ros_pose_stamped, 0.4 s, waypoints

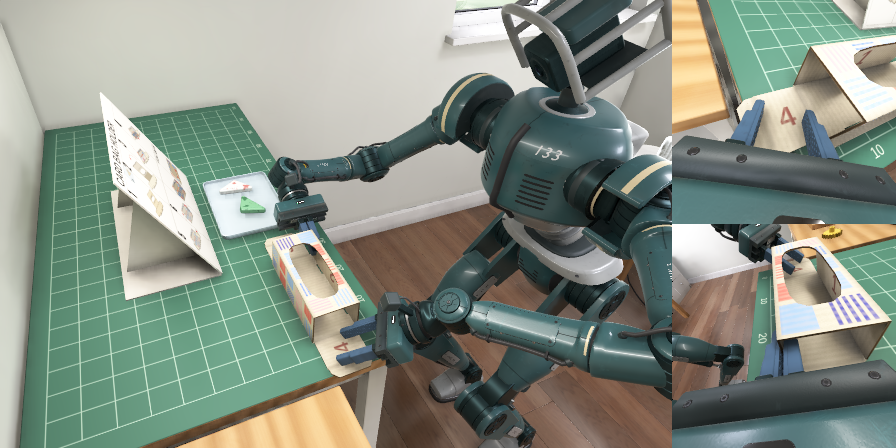R 492 -144 37, 4 92 -38, 100 -3 2, 2. L 544 101 18, 70 -46 -55, -55 -84 0, 49. Base. Camera 818 569 698, -37 -71 -60, -89 45 3
right_pose: {position: {x: 0.4921, y: -0.1441, z: 0.0366}, orientation: {x: -0.595, y: -0.581, z: -0.404, w: 0.381}}
right_gripper: {position: 0.0021}
left_pose: {position: {x: 0.5439, y: 0.1009, z: 0.0175}, orientation: {x: 0.844, y: -0.254, z: 0.454, w: 0.134}}
left_gripper: {position: 0.0487}
base: {forward: 0.0000, left: 0.0000, turn_left: 0.000}

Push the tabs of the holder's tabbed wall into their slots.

right_pose: {position: {x: 0.4923, y: -0.1438, z: 0.0379}, orientation: {x: -0.595, y: -0.576, z: -0.404, w: 0.389}}
right_gripper: {position: 0.0005}
left_pose: {position: {x: 0.5432, y: 0.1020, z: 0.0077}, orientation: {x: 0.849, y: -0.254, z: 0.444, w: 0.129}}
base: {forward: 0.0000, left: -0.0001, turn_left: 0.000}
